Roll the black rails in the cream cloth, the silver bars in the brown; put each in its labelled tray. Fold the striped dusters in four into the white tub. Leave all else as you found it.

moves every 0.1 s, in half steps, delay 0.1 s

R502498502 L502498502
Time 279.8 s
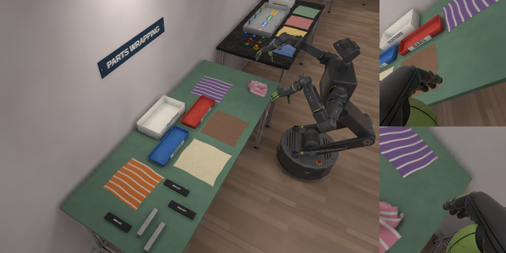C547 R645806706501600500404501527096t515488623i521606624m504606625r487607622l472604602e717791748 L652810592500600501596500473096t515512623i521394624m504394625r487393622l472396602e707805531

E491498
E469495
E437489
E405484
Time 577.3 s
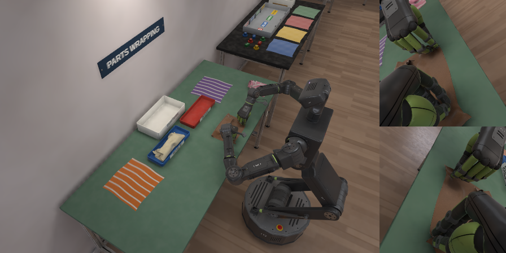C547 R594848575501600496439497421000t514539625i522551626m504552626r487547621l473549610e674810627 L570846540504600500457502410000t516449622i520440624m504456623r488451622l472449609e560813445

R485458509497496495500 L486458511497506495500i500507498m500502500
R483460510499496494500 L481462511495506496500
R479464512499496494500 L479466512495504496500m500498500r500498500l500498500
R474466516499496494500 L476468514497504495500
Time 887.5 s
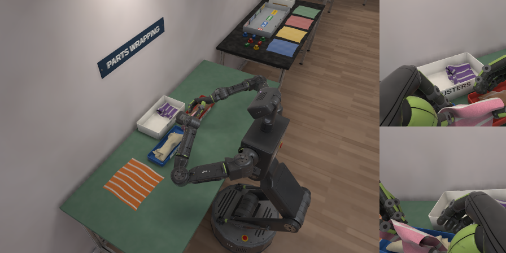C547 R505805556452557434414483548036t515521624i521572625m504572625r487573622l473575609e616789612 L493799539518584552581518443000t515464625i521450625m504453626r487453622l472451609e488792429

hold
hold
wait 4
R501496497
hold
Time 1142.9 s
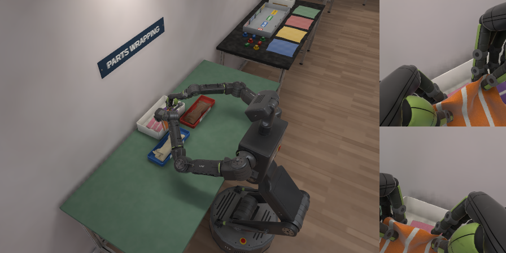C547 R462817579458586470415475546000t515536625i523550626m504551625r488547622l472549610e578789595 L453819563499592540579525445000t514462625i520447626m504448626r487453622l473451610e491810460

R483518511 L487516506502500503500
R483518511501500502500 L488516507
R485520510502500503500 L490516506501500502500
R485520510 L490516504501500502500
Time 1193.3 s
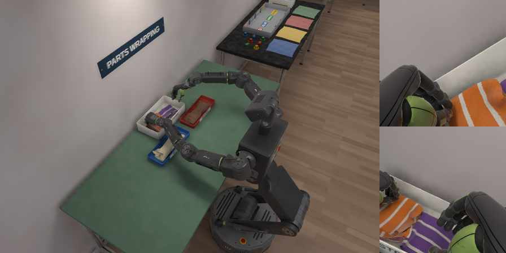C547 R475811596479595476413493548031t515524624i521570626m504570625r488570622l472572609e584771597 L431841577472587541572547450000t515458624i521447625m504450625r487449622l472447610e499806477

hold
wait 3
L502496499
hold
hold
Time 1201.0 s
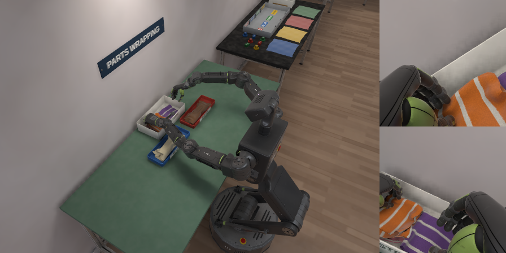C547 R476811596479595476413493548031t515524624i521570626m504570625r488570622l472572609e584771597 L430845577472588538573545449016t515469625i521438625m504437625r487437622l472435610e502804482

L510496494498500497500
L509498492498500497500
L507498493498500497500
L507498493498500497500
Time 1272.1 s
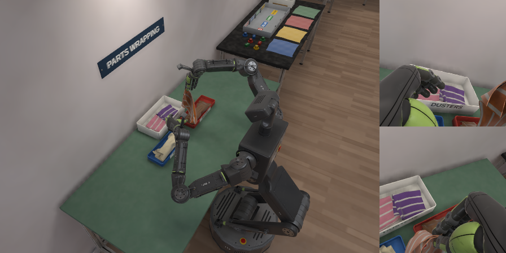C547 R495762565478596483491515598000t513539625i522551626m504551626r487546622l472549609e582726566 L482785526532547582593500463078t515500624i521407626m504406625r488406622l472405607e489799410

R504498500500516500500 L507486507498494501500
R504500500501516502500 L507486507498492501500
R503500501501516502500 L506484506498492501500
R504498500502516499500 L506484506498494501500
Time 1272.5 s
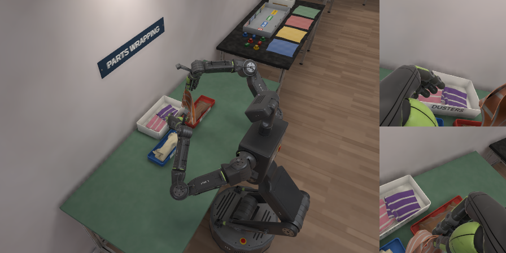C547 R495762564475596487504515599000t513539625i522551626m504551626r487546622l472549609e580726564 L483782528528548583595500469078t515500624i521407626m504406625r488406622l472405607e487797413

R504498500502516499500 L504486507498494501500
R504498500500518500500e489496483 L506486506498494501500
R503498501500516500500 L506486506498494501500
R504498500500512500500 L505488504500494500500
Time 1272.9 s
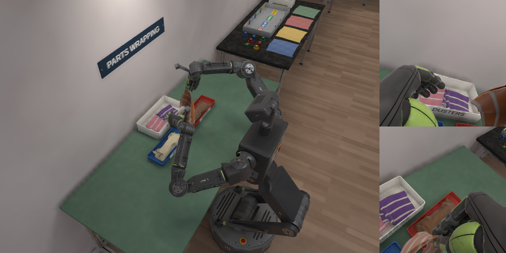C547 R495762565474596491517514597000t513540625i522551626m503552626r487546622l472549609e578726561 L483780529524550584596499473078t515500624i521407626m504406625r488406622l472405607e486795417

R504500500500508500500 L505492504500496500500
hold
R503498501500502500500
hold
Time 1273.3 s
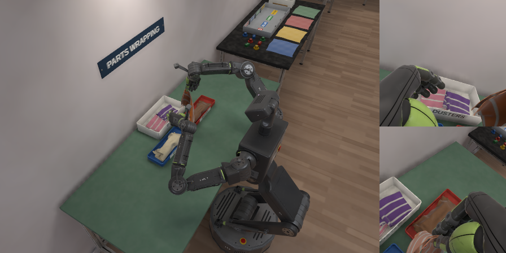C547 R495763564474596493523514596000t513540625i522551626m503552626r487546622l472549609e576725559 L484778530521550584597500476078t515500624i521407626m504406625r488406622l472405607e486794419

hold
hold
hold
hold
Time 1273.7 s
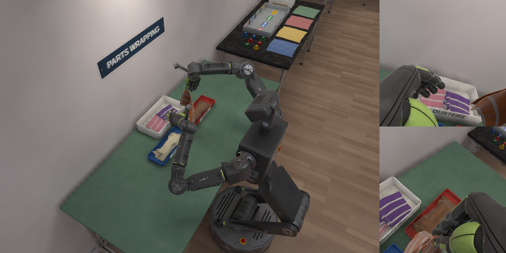C547 R495763564474596493524514596000t513540625i522551626m503552626r487546622l472549609e576726559 L484778530521550584597500476078t515500624i521407626m504406625r488406622l472405607e486794419

hold
hold
hold
hold
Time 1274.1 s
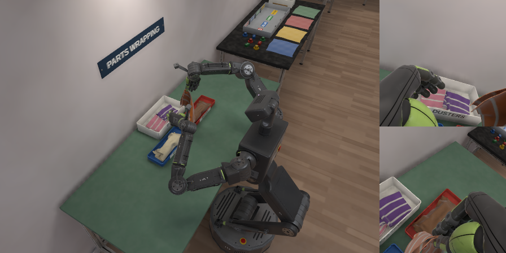C547 R495763564474596493524514596000t513540625i522551626m503552626r487546622l472549609e576726559 L484778530521550584597500476078t515500624i521407626m504406625r488406622l472405607e486794418

hold
hold
hold
hold
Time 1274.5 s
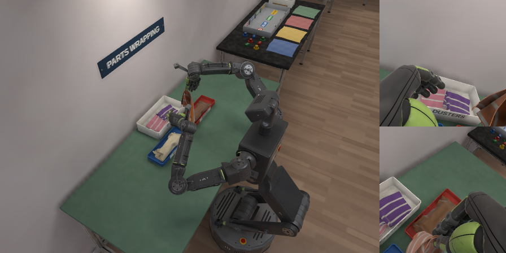C547 R495763564474596493524514596000t513540625i522551626m503552626r487546622l472549609e576726559 L484778530521550584597500476078t515500624i521407626m504406625r488406622l472405607e486794418

hold
hold
hold
hold
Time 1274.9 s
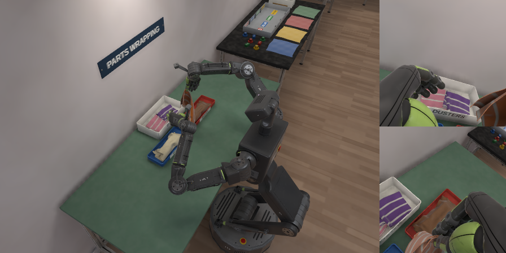C547 R495763564474596493524514596000t513540625i522551626m503552626r487546622l472549609e576726559 L484778530521550584597500476078t515500624i521407626m504406625r488406622l472405607e486794418

hold
hold
hold
hold
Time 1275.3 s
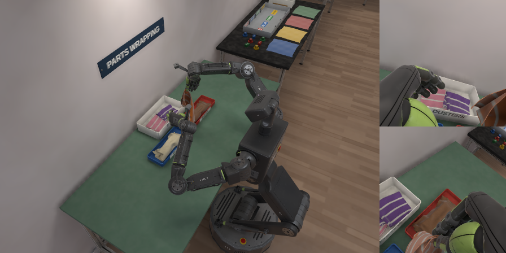C547 R495763564474596493524514596000t513540625i522551626m503552626r487546622l472549609e576726559 L484778530521550584597500476078t515500624i521407626m504406625r488406622l472405607e486794418

hold
hold
hold
hold
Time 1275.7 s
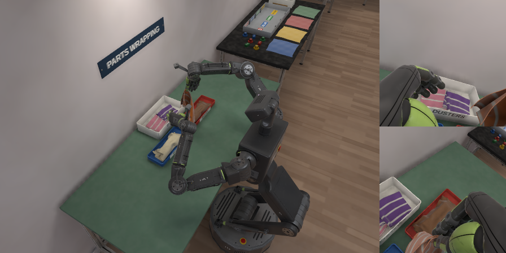C547 R495763564474596493524514596000t513540625i522551626m503552626r487546622l472549609e576726559 L484778530521550584597500476078t515500624i521407626m504406625r488406622l472405607e486794418

hold
hold
hold
hold
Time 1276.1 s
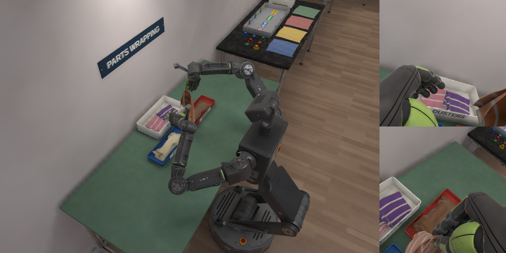C547 R495763564474596493524514596000t513540625i522551626m503552626r487546622l472549609e576726559 L484778530521550584597500476078t515500624i521407626m504406625r488406622l472405607e486794418

hold
hold
hold
hold
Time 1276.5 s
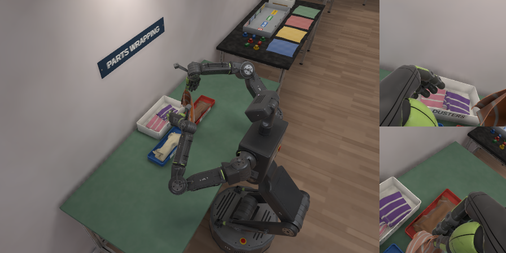C547 R495763564474596493524514596000t513540625i522551626m503552626r487546622l472549609e576726559 L484778530521550584597500476078t515500624i521407626m504406625r488406622l472405607e486794418

hold
hold
hold
hold
hold
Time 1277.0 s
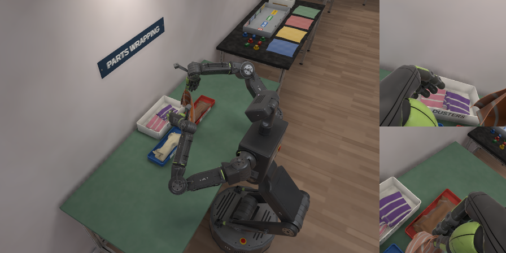C547 R495763564474596493524514596000t513540625i522551626m503552626r487546622l472549609e576726559 L484778530521550584597500476078t515500624i521407626m504406625r488406622l472405607e486794418

hold
hold
L505496508t500498500i500502500m500503501r500501500l500502501
L507498519498502501500t500495500i500501500r500506500l500507502
L506498529498504501500t500494500i500502500l500505502
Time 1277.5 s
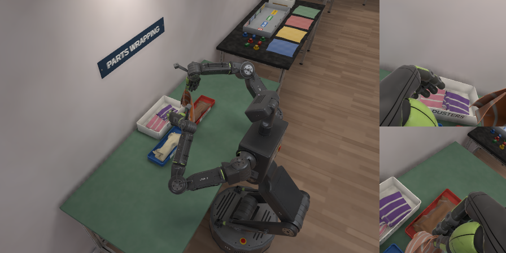C547 R495762564474596493524514596000t513540625i522551626m503552626r487546622l472549609e576726559 L484778531521550584597500476076t515499624i521408626m504408625r488407622l472406608e485794419

L508498535498506501500t500496500i500504500m500504500r500503500
L510498534498506501500t500495500m500505500r500504500l500504500
L510500531500506500500t500496500i500504500r500504500
L509500530500506500500t500496500i500504500m500505500r500504500
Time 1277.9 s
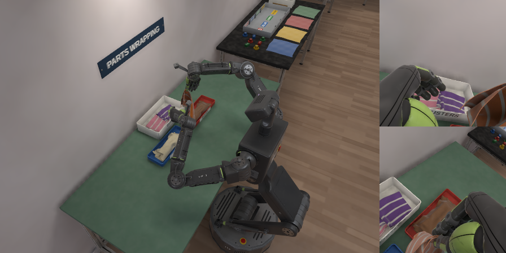C547 R495763565474596493524514596000t513540625i522551626m503552626r487546622l472549609e576726559 L485778538525551582596500472066t515493624i521412626m504413626r488413622l472413610e484794426

L508502528498504501500t500497500i500504500r500503500
L510502527498504501500t500497500i500501500m500501500
L510502524t500490500i500504500m500503500
L508504524500502500500t500497500i500502500m500502500
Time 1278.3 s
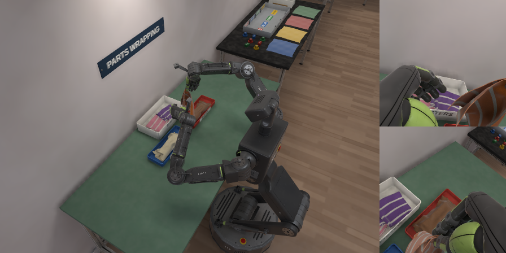C547 R495763564474596493524514596000t513540625i522551626m503552626r487546622l472549609e576726559 L487779544528552581595500468058t515489624i521415626m504416626r488416622l472415609e484794432

L508506524t500502500m500501500
L508508521498502501500
L509508518498504501500e499496510
L509508518e500500512
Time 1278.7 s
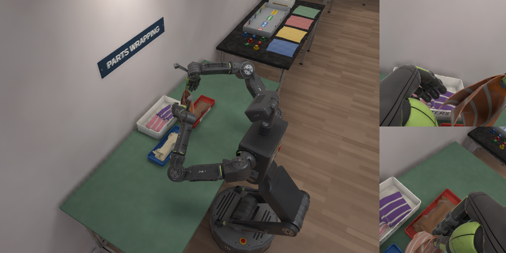C547 R495763565474596493524514596000t513540625i522551626m503552626r487546622l472549609e576725559 L488781549529553580594500466056t515489624i521417626m504417626r488416622l472415609e484795437

L508508516501502502500e501506513
L506506513500502500500
L505504508500502500500
hold
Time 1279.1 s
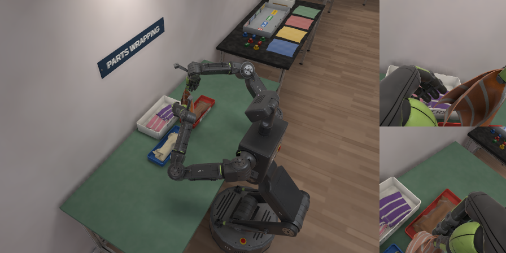C547 R495763565474596493524514596000t513540625i522551626m503552626r487546622l472549609e576726559 L489783552530553579594500465057t515489624i521417626m504417626r488416622l472415609e484795439

hold
hold
L502498499
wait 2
L504496502t500495500i500505500m500506500r500505500l500506500
L505492504
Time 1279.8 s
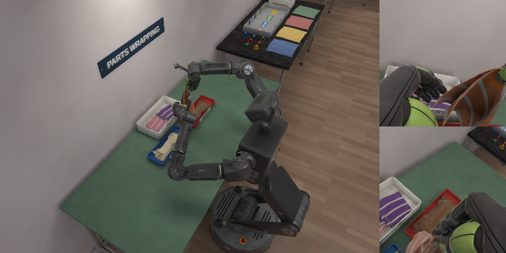C547 R495763565474596493524514596000t513540625i522551626m503552626r487546622l472549609e576726559 L489783552530553579593500464057t515489624i521417626m504417626r488417622l472415609e484796439

L506488506i500505500r500505500l500506500
L507486507498500501500t500496500i500505500m500506500r500505500l500506500
L505488508t500496500i500505500m500506500r500505500l500506500
L503492505t500496500i500505500m500506500r500505500l500506500
